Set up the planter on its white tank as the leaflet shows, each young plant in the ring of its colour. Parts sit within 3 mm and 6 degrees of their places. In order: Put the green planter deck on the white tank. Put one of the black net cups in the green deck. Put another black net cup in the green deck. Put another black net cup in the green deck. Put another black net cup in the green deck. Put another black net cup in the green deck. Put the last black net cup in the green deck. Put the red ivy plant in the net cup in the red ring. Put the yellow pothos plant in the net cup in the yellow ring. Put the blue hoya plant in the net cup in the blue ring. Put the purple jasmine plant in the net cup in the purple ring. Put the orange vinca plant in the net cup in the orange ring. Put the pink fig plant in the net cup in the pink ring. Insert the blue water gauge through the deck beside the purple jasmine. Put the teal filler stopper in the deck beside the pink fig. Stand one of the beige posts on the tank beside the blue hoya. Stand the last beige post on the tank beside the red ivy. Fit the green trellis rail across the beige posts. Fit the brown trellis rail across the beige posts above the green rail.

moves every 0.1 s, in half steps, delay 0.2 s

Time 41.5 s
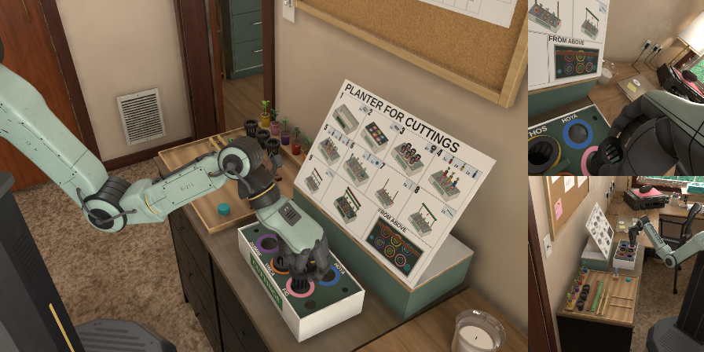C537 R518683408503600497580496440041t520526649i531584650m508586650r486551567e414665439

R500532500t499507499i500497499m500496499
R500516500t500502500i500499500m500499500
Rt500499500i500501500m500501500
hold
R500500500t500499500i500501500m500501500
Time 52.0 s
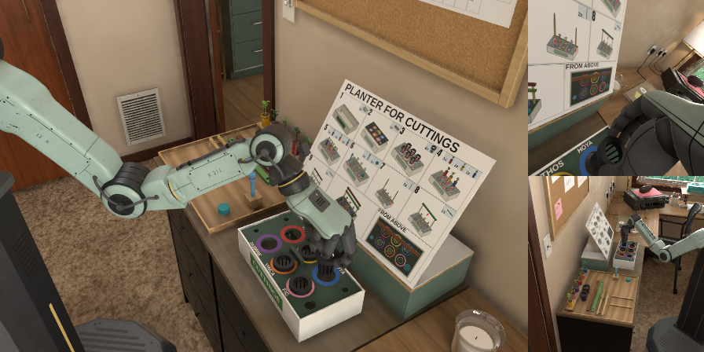C537 R532679416503600498579497439041t520525648i531585650m508585650r486551567e425657442

R502542500498500500500
R500552500
R500546500
R500532500t500507499i500497499m500496499
R498516500t500502500i500499500m500499500
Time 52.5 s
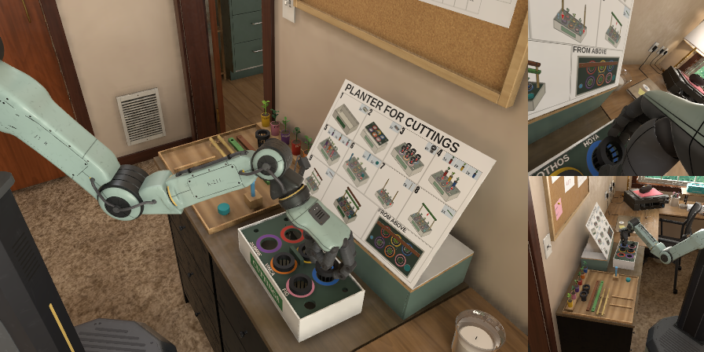C537 R533690416503600496579496439041t520525648i531585650m508585650r486551567e423659442

R498506500t500499500i500501500m500501500
hold
R500500500i500501500m500501500
Rt500499500i500501500m500501500
Rt500497500i500503500m500503500
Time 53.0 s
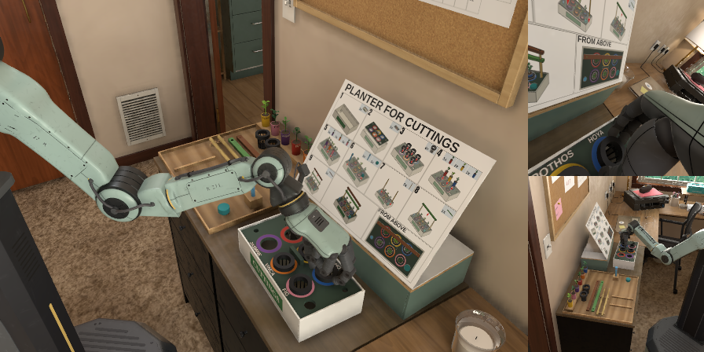C537 R533692416503600496579495439044t519524649i531586650m508587650r486551567e422660442

Rt500493500i500508500m500507500r500499504
Rt500492500r500499506
Rt500493500r500499507
R500496500i500501500r500499507
R500480500r500499506
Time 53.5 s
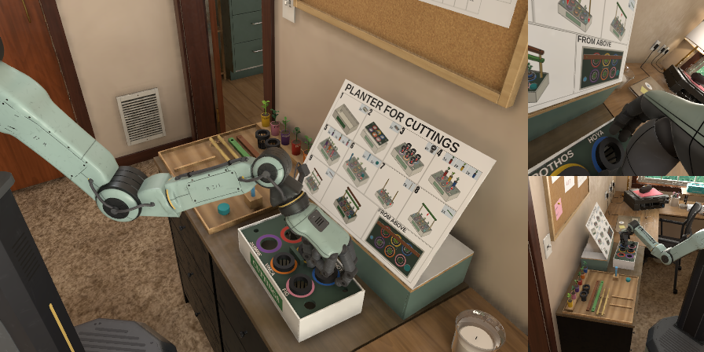C537 R533692416503600496579495439059t519516649i531594650m508594650r486550573e422660442

R499462504t500502500m500500499r500499504
R491452522500498500500t500504500r500499502
R480452543500496500500
R470460569500494500500
R463472588500494502500
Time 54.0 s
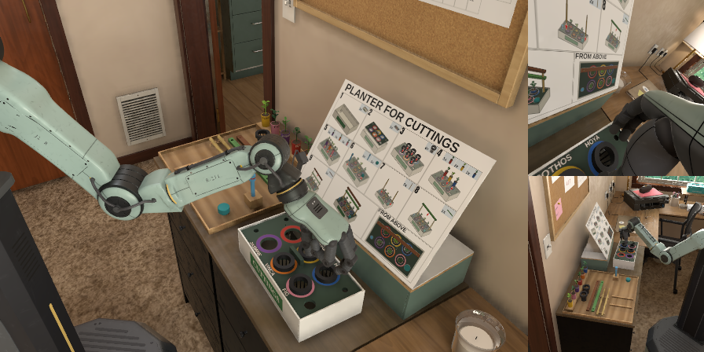C537 R531682420504600496580495441058t519517649i531594650m508594650r486549579e422660444

R458482599500494502500
R457490602500492502500
R457494602500492502500
R456496600500492502500
R457500602502492502500
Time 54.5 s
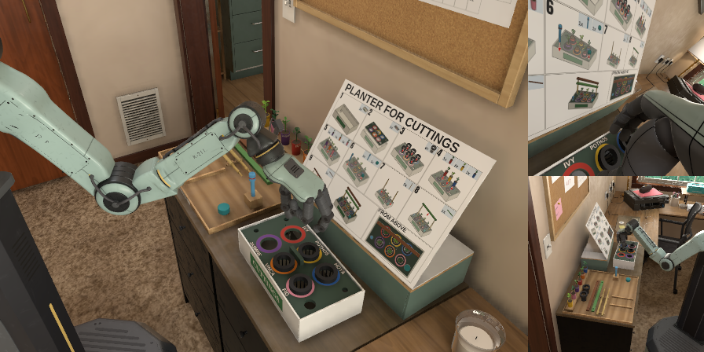C537 R519677446504600496584495446057t519518649i531594650m508594649r486548579e415665454

R458500601502492502500
R461500603500492502500
R463502605500492502500
R467502604500492502500
R469500604502494502500
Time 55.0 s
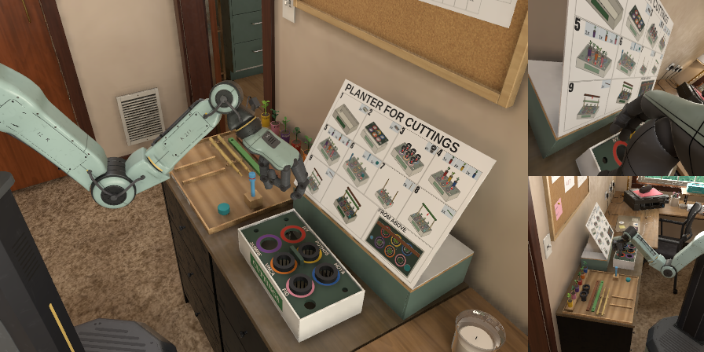C537 R508677474504600497588495452057t519518649i531594650m508594649r486548579e408668465

R473500605502492502500
R477500606500492502500
R482500608500492500500
R488500607502492500500
R494500608502492500500
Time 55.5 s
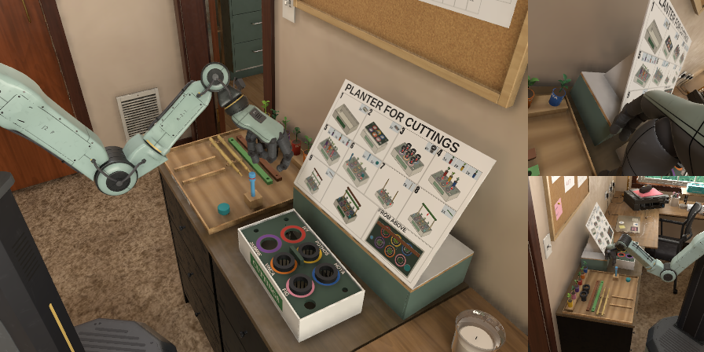C537 R500677503504600497591495458057t519518649i531594650m508594649r486548579e406666476

R500498607502492500500
R506500608502492502500
R510504608502492502500
R514508607502492500500
R515516603502492498500
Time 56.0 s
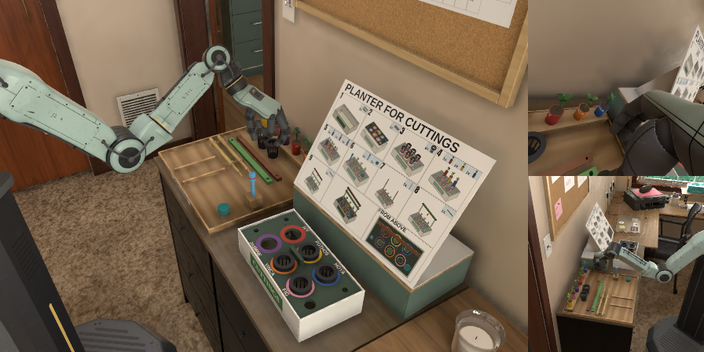C537 R501678533503600498594496465057t519518649i531594650m508594649r486548579e409658491

R514532591502492498500
R509544573502494500500
R505544544
R503534518
R502518502
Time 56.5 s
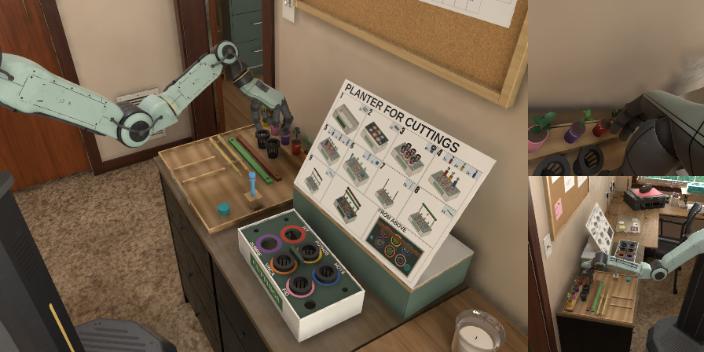C537 R503687555503600498595496470057t519518649i531594650m508594649r486548579e412650502

R500506498
hold
R500500500
R502504500
R502522502
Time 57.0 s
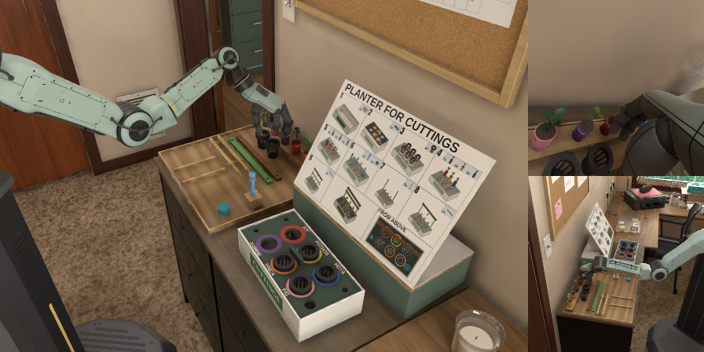C537 R503689556504600499595496470057t519518649i531594650m508594649r486548579e412650502

R503540504
R502544502
R500536500t500502500i500497500m500498500
R500522500t500505500i500494500m500495500
Rt500508500m500492500
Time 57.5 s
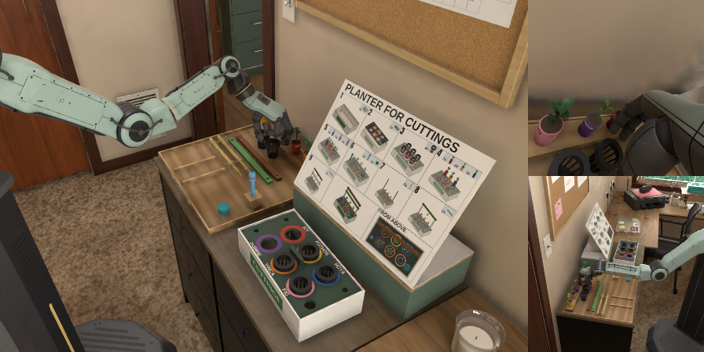C537 R504698556503600498595496470056t519518649i531593650m508594649r486548579e411651501

Rt500510500i500494500m500496500
Rt500504500i500494500m500496500
Rt500500499i500499500m500499500
Rt500503499i499498499m500496499r500500498
R500498500t501509499i499497499m500496499r500500496
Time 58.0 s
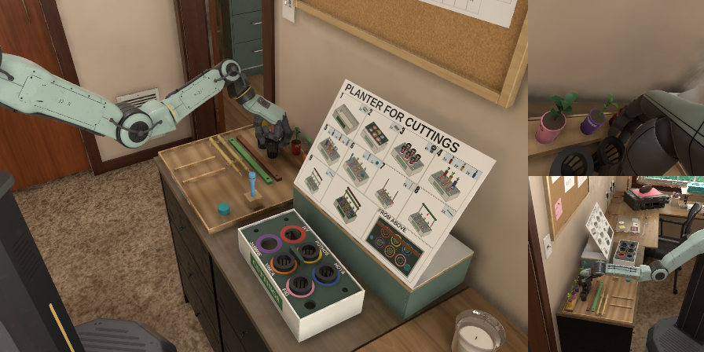C537 R504699556504600499595496470044t519524649i531586650m508588650r486548579e411651501

R500486500t501509499
R500468498500498500500t501510499i500495500m500494499r500500497
R498444488500496500500t500510498i500495499r500500497
R498430474500492500500r500500497
R499434452500484500500r500501497
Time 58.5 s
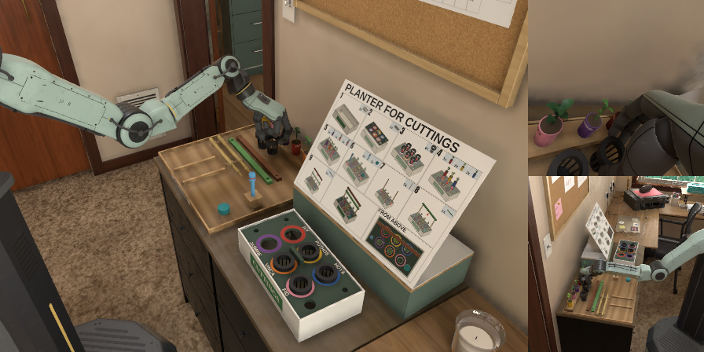C537 R504692555504600499596496472042t520525649i531585650m508587650r486549574e411651501

R498446432500476500500r500501497
R497462415500470502500
R496476404498468502500r500501497
R497488397498466500500
R497496395500464500500
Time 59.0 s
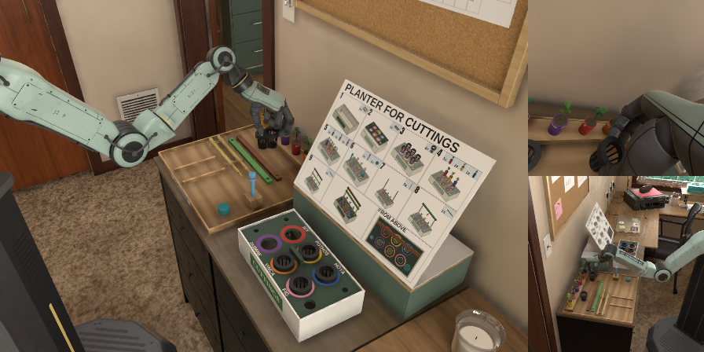C537 R503679536504600500600496494042t519525648i531585650m508587650r486550570e409660487

R497500395500464502500m499494498r500502499
R497500395500466502500
R497500395500466500500
R497500395500464500500
R497500397498464502500
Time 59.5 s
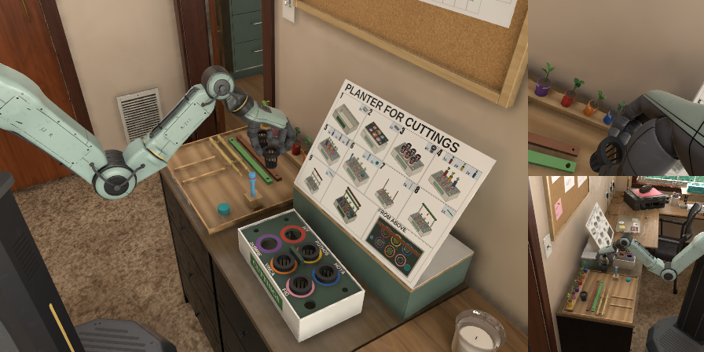C537 R503678508504600501596495528042t519525648i531585650m508586649r486552568e405669467

R497500397498466502500
R497502397500466502500
R497502395500466502500
R497500395500464500500
R497500397500464500500
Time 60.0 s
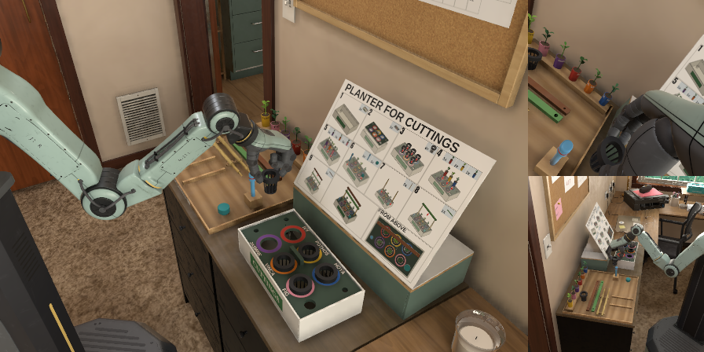C537 R502678479504600502581496559042t519525648i531585650m507586649r486552568e407670452

R497500397498466502500
R497500397498466502500
R497500401500466502500
R497502410500470502500
R498502432498478500500
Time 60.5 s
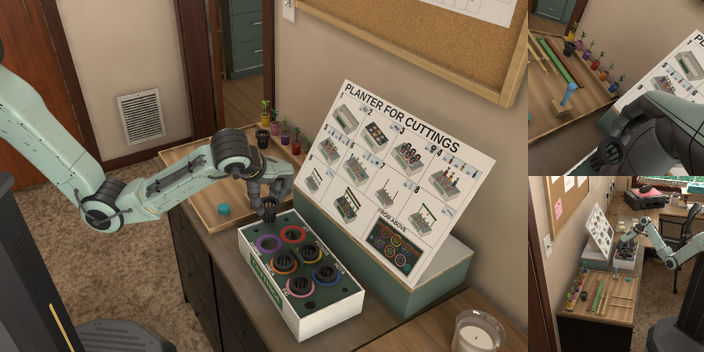C537 R501678451503600504556495582042t519525648i531585650m507586649r486552568e414665437

R500502458498486500500
R499502480498492502500
R499500494
hold
hold
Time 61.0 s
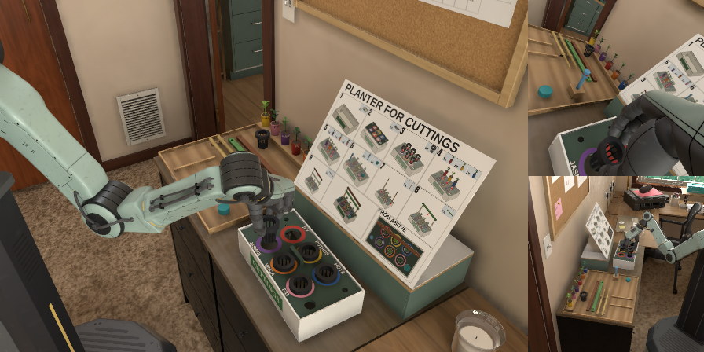C537 R501679440502600504545496589042t519525648i531585650m507586649r486552568e417661431

R500510500498502498500
R498522500495502497500
R498542502
R500552502
R498548500
R500532500500500498500t500508499i499496500m501496499
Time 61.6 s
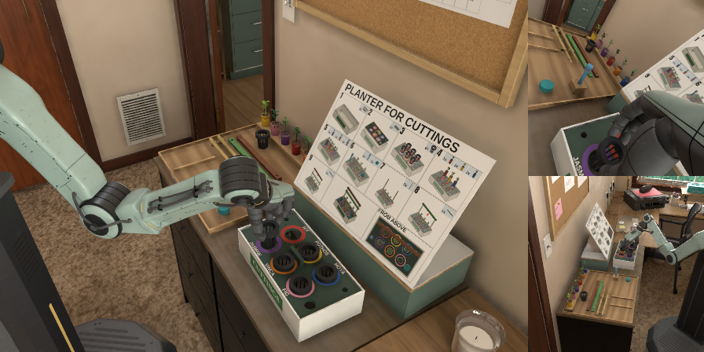C537 R501686440503600501546497589042t519525648i531585650m507586649r486552568e414664433

R500516500t500503500i500499500m500499500
Rt500499500i500501500m499500500
Rm500501500
Rt500499500i500501500m500501500
Ri500501500m500501500
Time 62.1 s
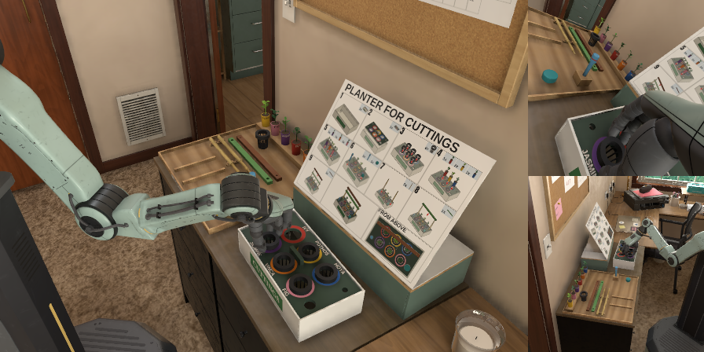C537 R501692440504600501546497589044t519524649i531586650m507587650r486552568e412665433

Rt500497500i500503500m500503500
Rt500495500i500507500m500505500r500498503
Rr500497507
Rm501503500r500497508
Rr500499507
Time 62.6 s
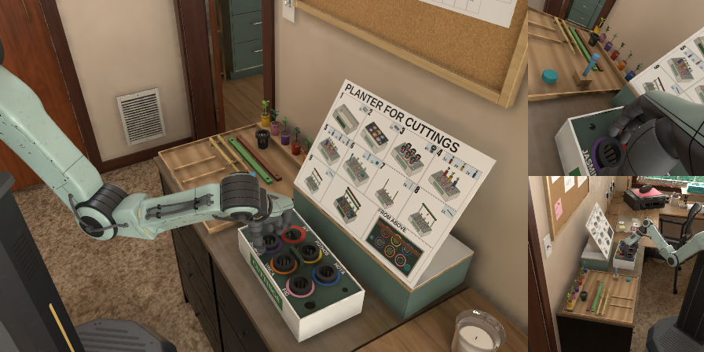C537 R501692440504600501546497589053t519520649i531591650m507592650r486551569e412665433

R500494500r500499505
R500478500
R500466500r500500502
R500466500
R500474500
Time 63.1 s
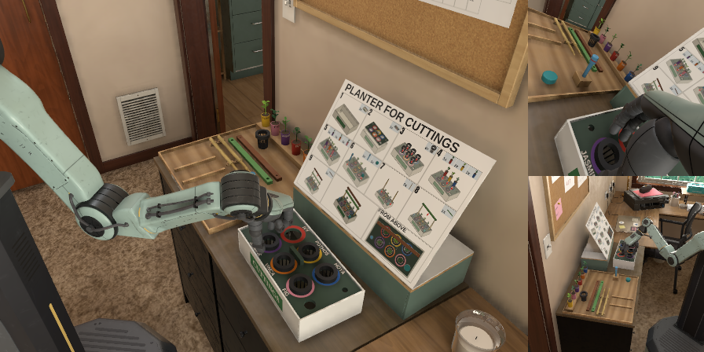C537 R501689440504600501546497589057t519518649i531594650m508594650r487548579e413664433

hold
hold
hold
hold
R500498500
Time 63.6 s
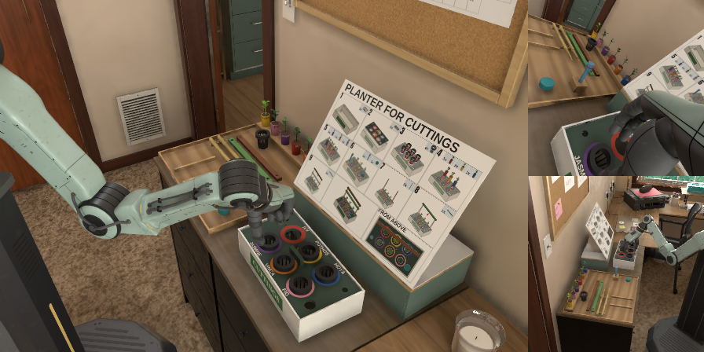C537 R501685440504600501546497589057t519518649i531594650m508594650r486549580e415664433

Re504506499
Re506514497
Re510520497
Re512522496
Re514524496
Re514522496
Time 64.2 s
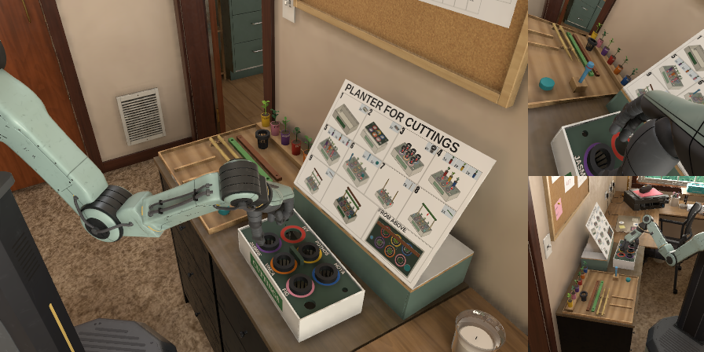C537 R501685440504600501546497589057t519518649i531594650m508594650r486549580e416667432

Re510518497
R500502500
Re502506500
R498500500
hold
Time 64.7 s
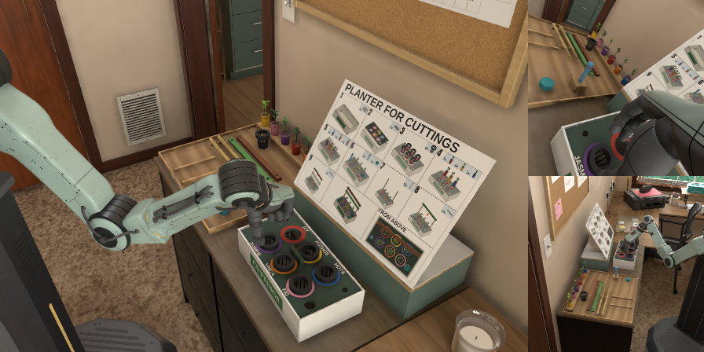C537 R501685440504600501546497589057t519518649i531594650m508594650r486549580e419671431

hold
hold
R498496514500506500500
R493492533500514500500
R486494557500522500500
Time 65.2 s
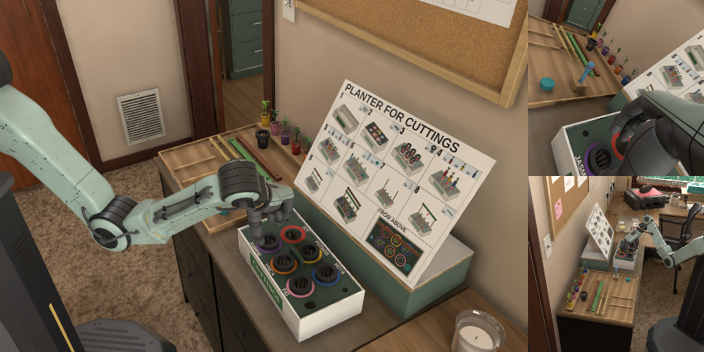C537 R501684441504600501548497588057t519518649i531594650m508594650r486549580e418672432

R481496578500530500500
R481498590500536500500
R480498594502538500500
R478498594502538500500
R478500594500538500500
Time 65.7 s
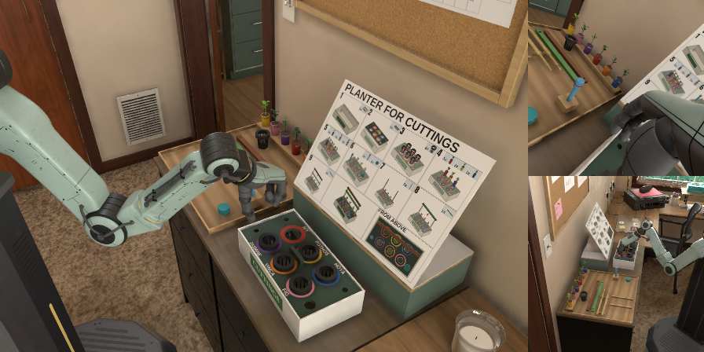C537 R496683462504600501571497570057t519518649i531594650m508594650r486549580e409680444

R480500596500538498500
R484500595502538498500
R486500595502538500500
R488500595502536500500
R490500595500536500500
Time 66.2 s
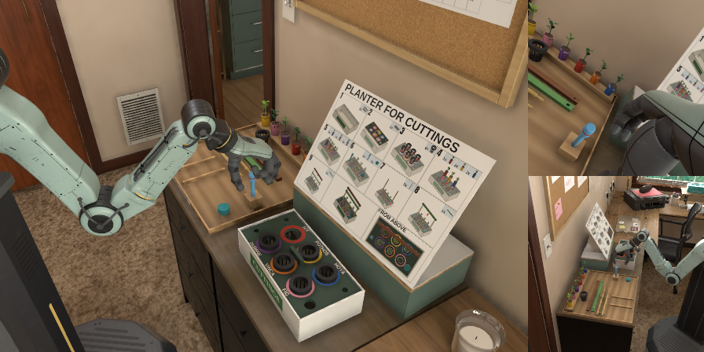C537 R491683488504600500592496539057t519518649i531594650m508594650r486549580e400684458

R494500596500538500500
R498500597502538500500
R500500597502538498500
R502500595500538498500
R506500594500536500500
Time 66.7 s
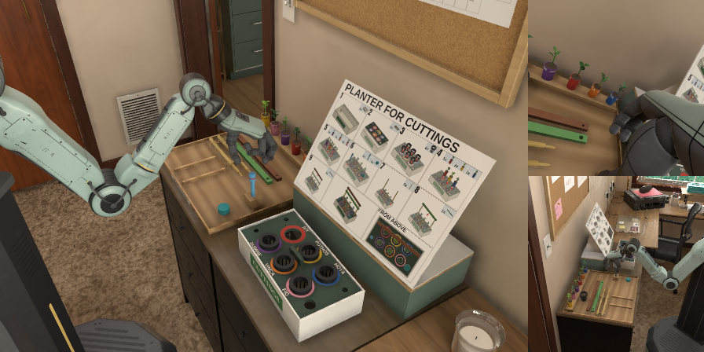C537 R489683515504600499600496504057t519518649i531594650m508594650r486549580e400681474

R510498596502536500500
R512498595502538500500
R512500591500536500500
R513500589500534498500
R512502579502532498500
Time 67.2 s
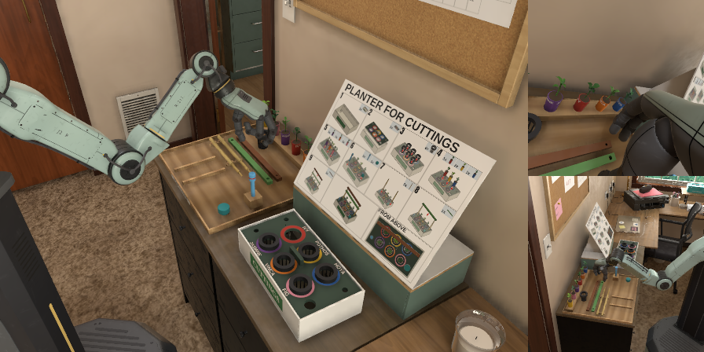C537 R491683540503600498595497468057t519518649i531594650m508594650r486549580e406669495

R511502571502528500500
R512504565502524500500
R511506557502522500500
R507508549502520500500
R507508545500516498500
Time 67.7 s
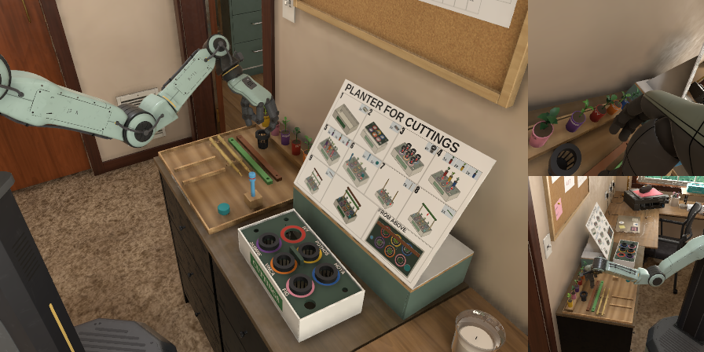C537 R494684560502600497583497444057t519518649i531594650m508594650r486549580e412652512

R508512541500516498500
R505518534502514500500
R504520524502508500500
R502514512502504500500
hold
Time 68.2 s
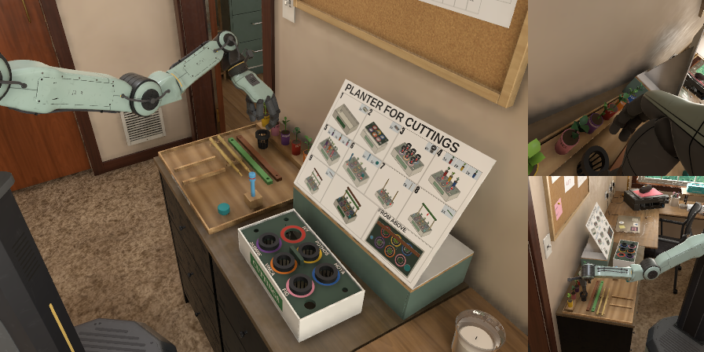C537 R496689570503600497574496433057t519518649i531594650m508594650r486549580e416637521

hold
R500502500
R500520500
R500540500
R500544500
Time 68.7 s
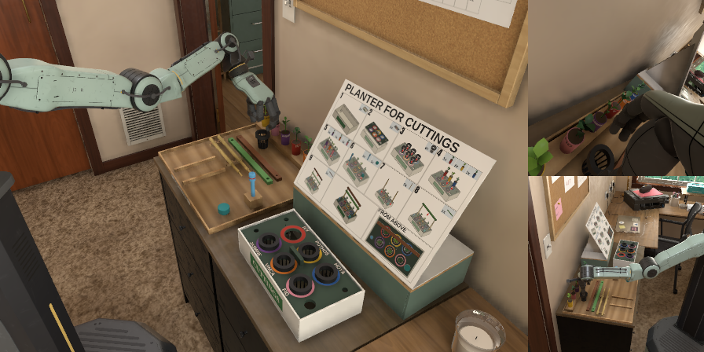C537 R496691571503600498574497432057t519518649i531594650m508594650r486549580e416636522

R500536502t500502500i499498500m500498500
R500522500t500506500i499494500m500495500
R500508500t500509500i500491500m500492500
Rt500505500i500495500m500495500
Rt500504500i500495500m500495500
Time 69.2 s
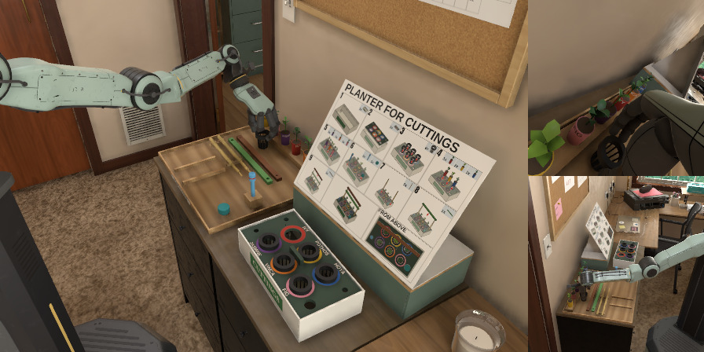C537 R496699571502600498574497433046t519523649i531588650m508589650r486549580e416635522

Rt501502500i500499500m500499500
Rt501506499i500497499m500498499r500500498
R498498500t501511498i500496499m500496498r500500496
R498486500
R500472498t500511498i499494499m500494499r500500496
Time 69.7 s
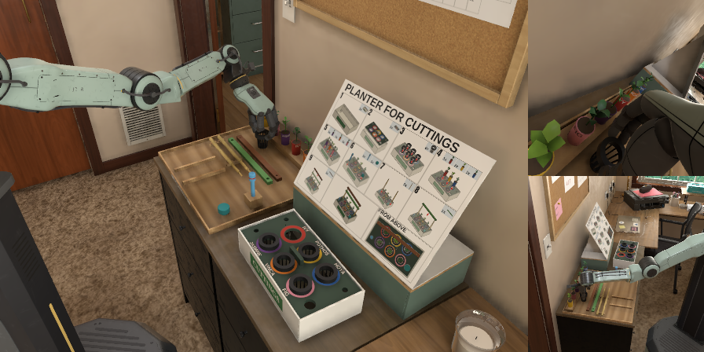C537 R496699571503600498574497433042t520525649i531586650m508587650r486549578e416635522

R502456486498498500500t500510498r500500497
R504446471r500500497
R506450459500496500500r500501497
R508460442500496500500
R510468430500494500500r500501497
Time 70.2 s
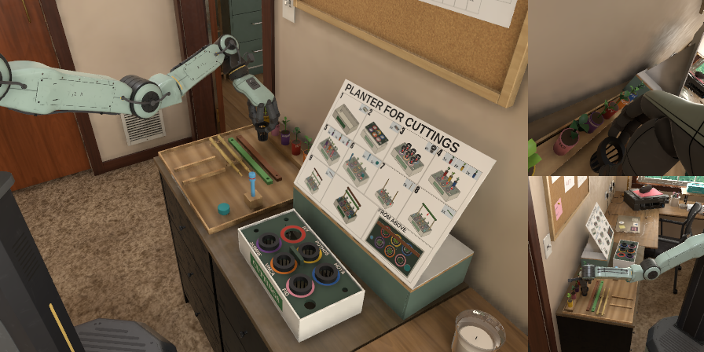C537 R497687565503600498575496434042t519525649i531585650m509586650r486549572e415643518

R512472417500494500500
R514478405498494502500r500501497
R515482395498492502500
R516486392498492500500
R516492392498492500500
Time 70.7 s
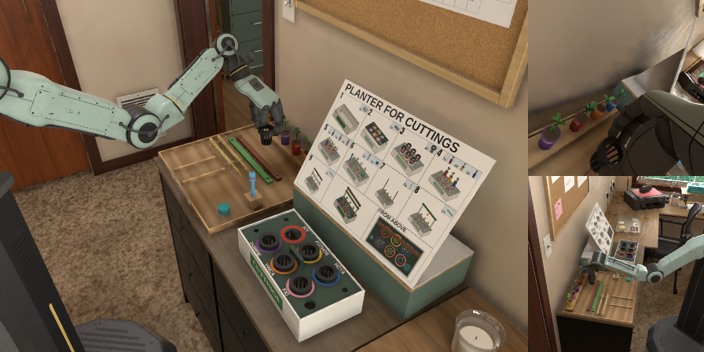C537 R501680542503600498579497439042t519525648i531585650m509586650r486551568e415657503

R514494393498492500500
R514496393500492500500
R516498392500492500500
R516500392498492500500
R514500393498492500500
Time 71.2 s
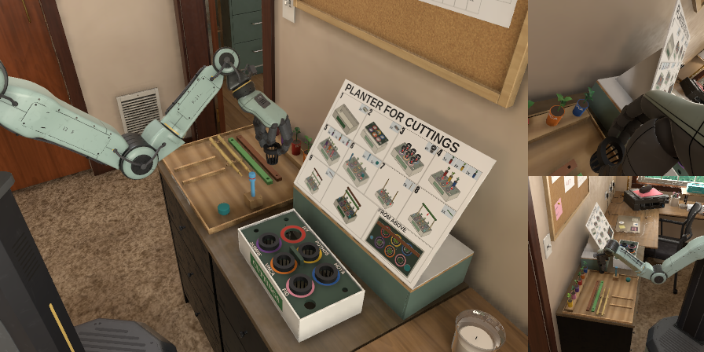C537 R505678512503600499584497446042t519525648i531585650m509586650r486551568e415668486

R515500395500492500500
R514500393500492500500
R516500392498492500500
R517500394498492500500
R514500393500492500500
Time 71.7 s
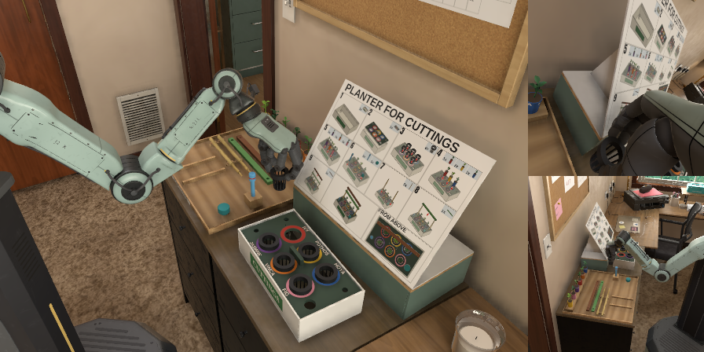C537 R510678482503600499588497453042t519525648i531585650m509586650r486551568e415674470

R514500393500492498500
R513502399500492498500
R514502405500494500500
R511502426498496500500
R507500450498496498500
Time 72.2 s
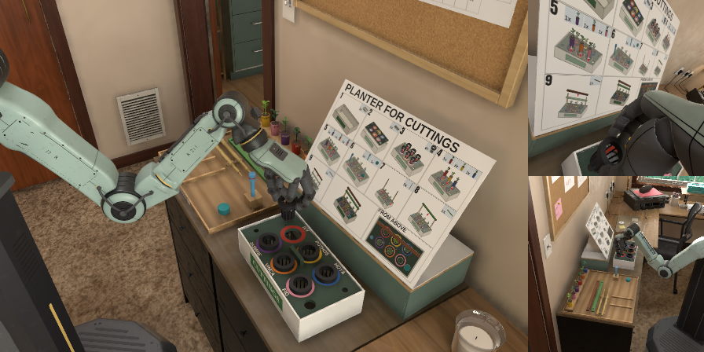C537 R514679454503600499592497460042t519525648i531585650m509586650r486551568e416675455

R502500475
R499500492500500500500
hold
R500500502
hold
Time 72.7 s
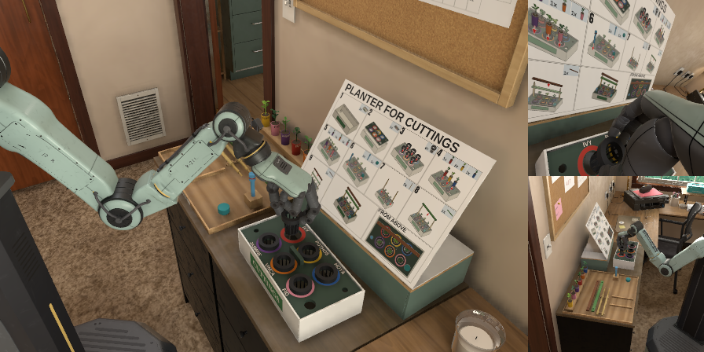C537 R515679447503600499592497462042t519525648i531585650m509586650r486551568e416676452

hold
R505510503498500500500
R507524505496498501500
R505542503496498501500
R502552502
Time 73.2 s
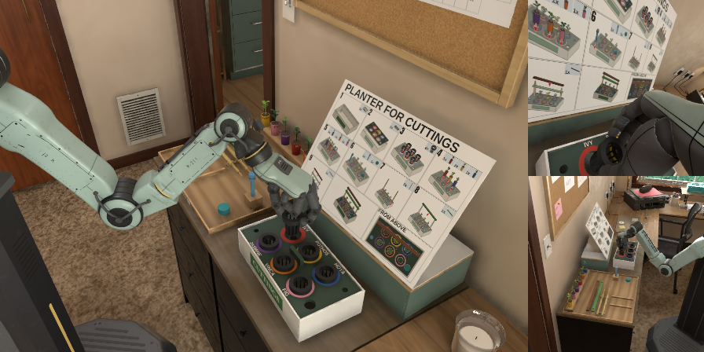C537 R516682448503600497593496462042t519525648i531585650m509586650r486551568e415676453

R500546500
R500534500500500500500t500508499i500496500m500496499r500501500
R498520498t500503500i500499500m500499500
Rt500499500i500501500m500501500r500499500
R500500500r500499500
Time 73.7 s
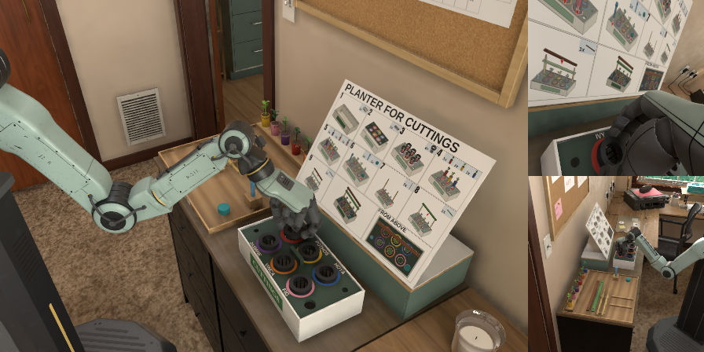C537 R516692448502600496593497463042t519525649i531585650m509586650r486551568e411679453

Rt500499500i500501500m500501500
Rt500499500i500501500m500501500
Rt500497500i500503500m500503500
Rt500493500i500506500m500506500r500499503
Rt501493500i500506500r500499506
